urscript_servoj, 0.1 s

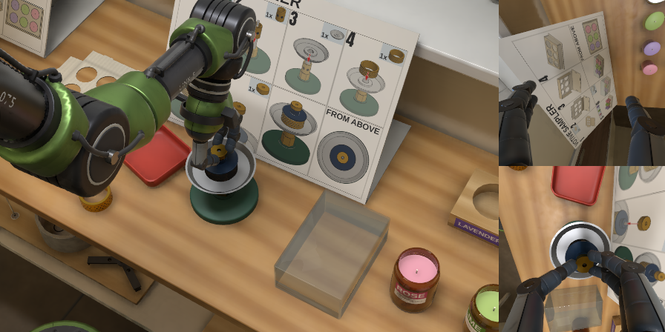R joints -23 18 59 1 -110 1, 473 -51 127, 10 5 -99, 92 37 11, 13, tips 0 -14 142, 12 16 145, -12 16 145. L joints 41 1 104 -28 -108 -46, 383 547 280, 35 29 -89, -94 11 -33, 126, tips 0 75 145, 12 -74 147, -12 -74 147. Torso joints 819. Base. Camera 39 -726 1154, 35 48 -80, 77 -64 -4
servoj([-0.4038, 0.3069, 1.0248, 0.0132, -1.9165, 0.0164]) # right
rq_move(228) # right
set_thumb([0.000, -0.014, 0.142]) # right
set_index([0.012, 0.016, 0.145]) # right
set_middle([-0.012, 0.016, 0.145]) # right
servoj([0.7158, 0.0224, 1.8228, -0.4808, -1.8809, -0.8032]) # left
rq_move(0) # left
set_thumb([0.000, 0.075, 0.145]) # left
set_index([0.012, -0.074, 0.147]) # left
set_middle([-0.012, -0.074, 0.147]) # left
set_torso([0.819])
set_base([0.000, 0.000, 0.0000])

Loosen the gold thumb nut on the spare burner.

servoj([-0.4634, 0.2905, 1.0475, -0.3111, -1.8445, -0.5616]) # right
rq_move(255) # right
set_thumb([0.000, 0.014, 0.126]) # right
set_index([0.012, -0.009, 0.133]) # right
set_middle([-0.012, -0.009, 0.134]) # right
servoj([0.7156, 0.0241, 1.8217, -0.4809, -1.8820, -0.8035]) # left
set_base([0.000, 0.000, 0.0004])
